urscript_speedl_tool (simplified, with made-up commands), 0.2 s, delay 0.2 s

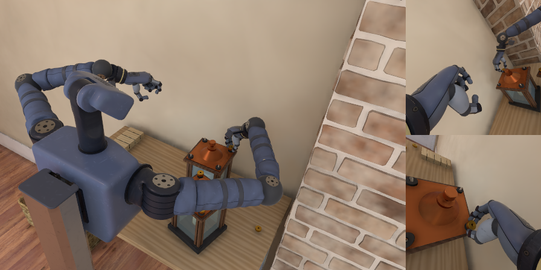R 193 922 1130, -2 100 5, -41 -6 91, 18, tips 14 30 124, 24 63 125, 6 63 125, -11 43 56, -22 41 51. L -151 713 1167, 46 88 11, -85 47 -22, 18, tips 17 -24 106, 17 -70 108, 6 -44 74, -10 -40 66, -21 -39 60. Base. Camera 1994, 4 61 79, 100 -7 0

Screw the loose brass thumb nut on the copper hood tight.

right: speedl(in_tool([0.003, -0.001, 0.000, 0.01, -0.06, 1.19]), a=5)
right: rq_move(248)
right: set_thumb([0.000, 0.000, 0.000])
right: set_index([0.000, 0.000, 0.000])
right: set_middle([0.000, 0.000, 0.000])
right: set_ring([0.000, 0.000, 0.000])
right: set_little([0.000, 0.000, 0.000])
left: speedl(in_tool([0.000, 0.000, 0.000, 0.00, 0.00, 0.00]), a=5)
left: rq_move(207)
left: set_thumb([0.000, 0.000, 0.000])
left: set_index([0.000, 0.000, 0.000])
left: set_middle([0.000, 0.000, 0.000])
left: set_ring([0.000, 0.000, 0.000])
left: set_little([0.000, 0.000, 0.000])
set_base([0.000, 0.000, 0.00])
